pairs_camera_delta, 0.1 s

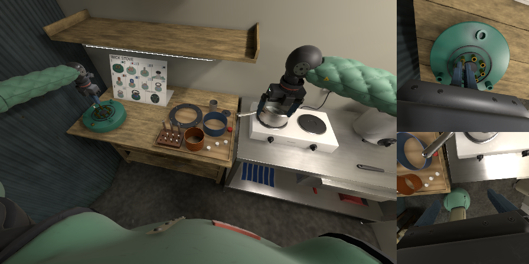R 306 -78 600, 0 60 80, 100 7 -5, 110. L -640 -192 940, 0 60 80, 97 18 -14, 7. Base. Camera 1556, 0 -60 -80

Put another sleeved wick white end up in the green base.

R: position x=+0 y=+0 z=+0 rotation rx=+0.0 ry=+0.0 rz=+0.0 | L: position x=+0 y=+8 z=+9 rotation rx=+0.1 ry=+0.0 rz=+0.0 grip=-7 | base forward=+0 left=+0 turn_left=+0.0
